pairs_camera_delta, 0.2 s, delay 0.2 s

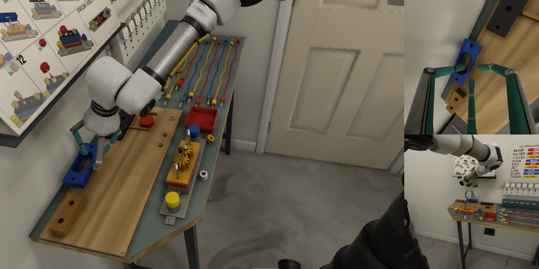R -301 60 797, -38 60 71, 89 43 12, 39, tips 0 -26 200, 22 12 200, -22 13 200. Base. Camera 663, -3 -69 -72

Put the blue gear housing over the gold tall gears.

position x=-14 y=+8 z=+10 rotation rx=+2.2 ry=-4.2 rz=-2.6 grip=-1 index index_x=+1 index_y=+0 index_z=-1 middle middle_x=+0 middle_y=+0 middle_z=+0 | base forward=+0 left=+0 turn_left=+0.0
